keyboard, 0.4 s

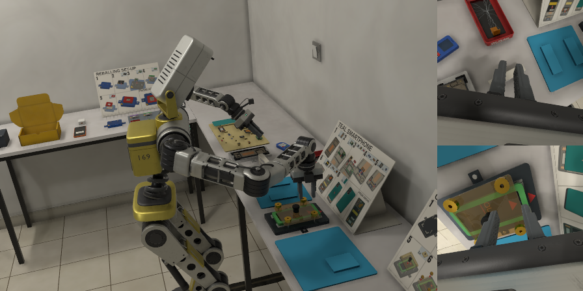R 239 962 1564, 0 100 0, 99 0 11, 37. L 100 887 2002, 66 70 -27, -38 0 -93, 14. Base. Camera 1835, -4 42 91, 99 10 0

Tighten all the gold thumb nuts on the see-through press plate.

R> a7 f28 w31 e49
